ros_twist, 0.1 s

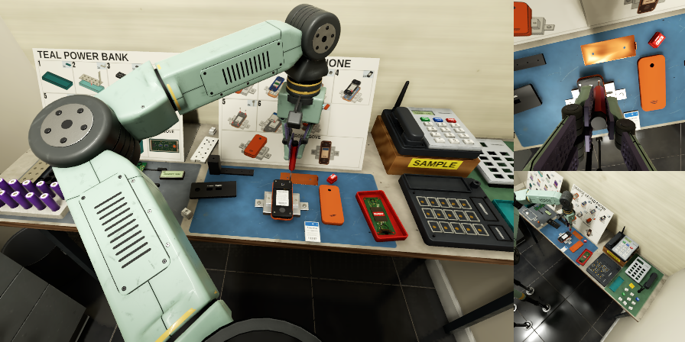R 681 -53 946, 0 0 -100, -23 -97 0, 13. Base. Head 4 45. Camera 237 5 1319, 70 5 -71, 6 -100 0

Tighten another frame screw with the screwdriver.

twist: {linear: {x: 0.000, y: 0.000, z: 0.010}, angular: {x: -0.01, y: 0.01, z: 0.16}}
gripper: {position: 0.000}
cmd_vel: {linear: {x: 0.000, y: 0.000}, angular: {z: 0.00}}
head: {pan: 0.00, tilt: 0.00}
